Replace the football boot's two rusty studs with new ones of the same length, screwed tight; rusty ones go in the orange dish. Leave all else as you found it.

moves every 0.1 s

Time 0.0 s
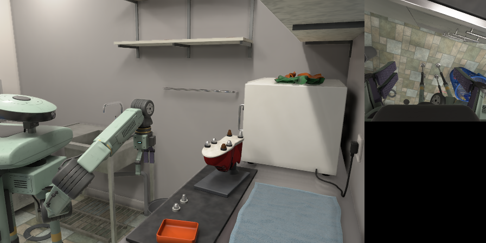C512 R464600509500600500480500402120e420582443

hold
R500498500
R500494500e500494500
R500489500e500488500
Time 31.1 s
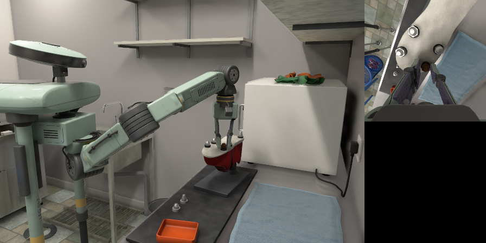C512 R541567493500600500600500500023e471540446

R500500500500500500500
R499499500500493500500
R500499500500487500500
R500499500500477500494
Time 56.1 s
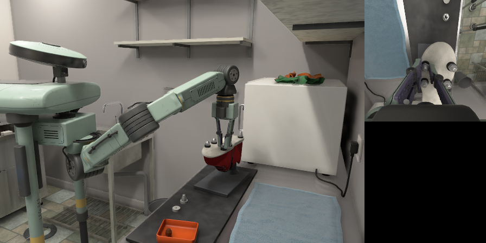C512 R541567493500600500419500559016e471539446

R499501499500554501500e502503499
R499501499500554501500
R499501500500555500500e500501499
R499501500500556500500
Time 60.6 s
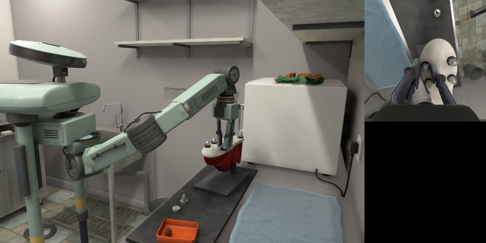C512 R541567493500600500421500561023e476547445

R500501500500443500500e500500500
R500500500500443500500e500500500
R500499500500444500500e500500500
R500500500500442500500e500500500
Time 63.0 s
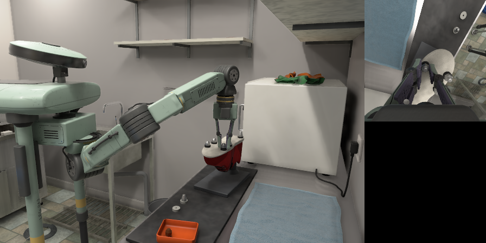C512 R541568493500600500401500511017e471540446

R500500500500556500500e500500500
R500500500500556500500e499498501
R500500500500556500500e500500500
R500500500500556500500e499500500
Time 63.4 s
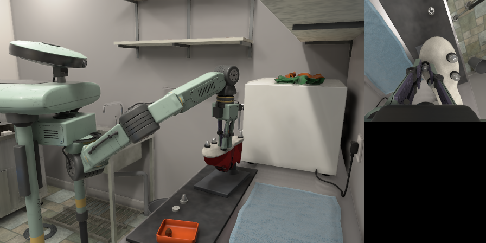C512 R541568493500600500448500585017e471540446

R500500500500556500500e501501500
R500500500500555500500
R500500500500554500500e500500499
R500500500500555500500e500500500
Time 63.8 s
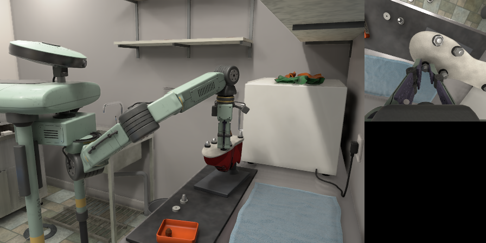C512 R541568493500600500525500597017e471539446

R500500500500555500500e502503500
R500500500500556500500
R500500500500556500500e501502499
R500500500500556500500e500501499
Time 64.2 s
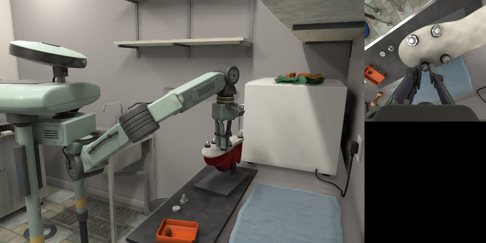C512 R541568493500600500587500549017e471539446

R500500500500555500500e501501500
R500500500500556500500e499499500
R500500500500555500500
R500500500500550500500
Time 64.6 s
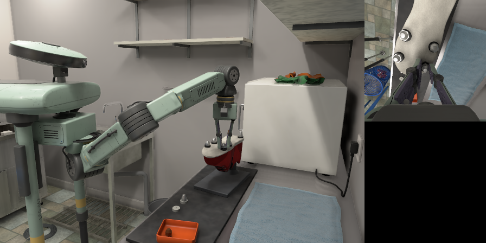C512 R541568493500600500596500472017e470538446

R500500500500543500500e497495502
R500500500500533500500
R500500500500523500510e501501500
R500500500500512500507
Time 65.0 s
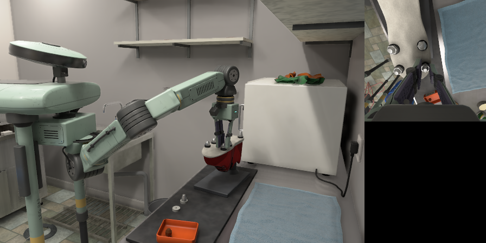C512 R541568493500600500576500436017e469537447

hold
hold
hold
hold
R500500500500484500500
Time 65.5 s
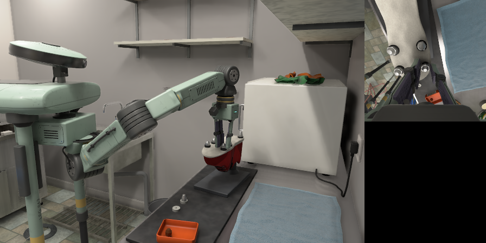C512 R541568493500600500576500435024e469537447

R500500500500467500500
R500500500500455500500
R499500500500447500500
R500500500500444500500
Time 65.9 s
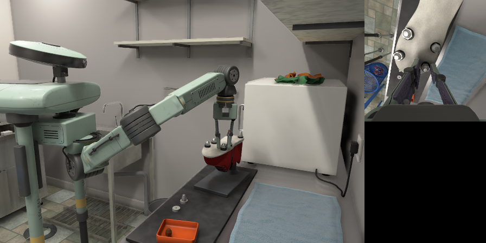C512 R541568493500600500599500488024e472541445

R500500500499444500500
R500500500499444500500
R500500500500442500500
R500500500500442500500
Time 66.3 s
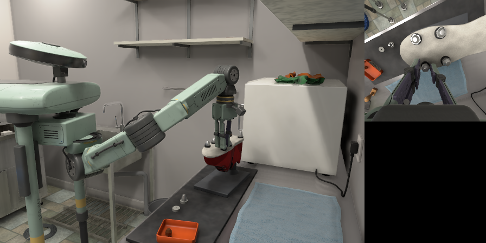C512 R541567493500600500576500565024e475546445

R500500500500443500500e504506500
R500500500500444500500e501501500
R500500500500443500500e500499500
R500500500500442500500e500499500
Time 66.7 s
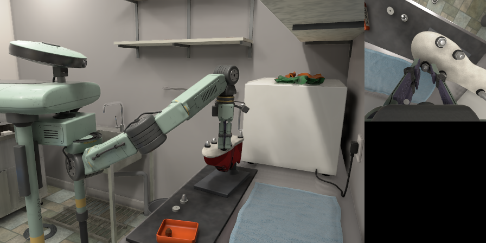C512 R541567493500600500493500600024e476547445

R500500500500442500500e500500500
R500500500500443500500e500500500
R500500500500442500500e500500500
R500500500500444500500e500500500
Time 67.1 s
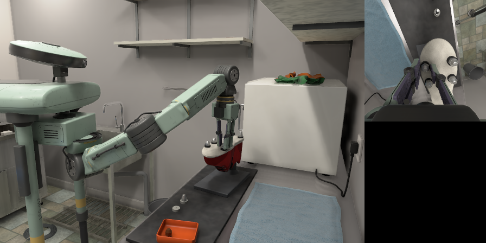C512 R541567493500600500421500562024e476547445

R500500500500443500500e500500500
R500500500500443500500e500500500
R500500500500443500500e500500500
R500500500500442500500e500500500
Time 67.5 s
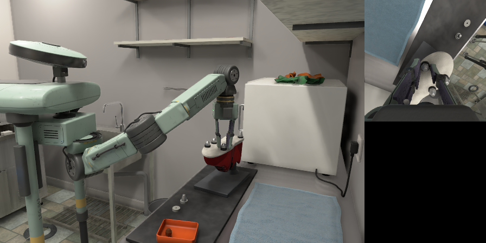C512 R541567493500600500401500484024e476547445

R500500500500443500500e500500500
R500500500500443500500e500500500
R500500500500444500500e500500500
R500500500500450500500e500500500
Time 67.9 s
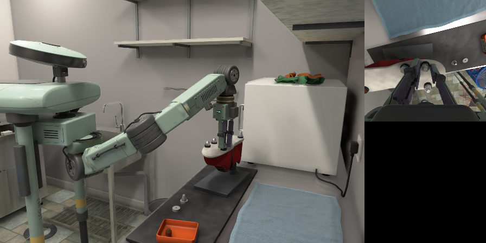C512 R541567493500600500444500417024e476547445

R500500500500457500500e500500500
R500500500500469500500
R500500500500481500488
Re499498500
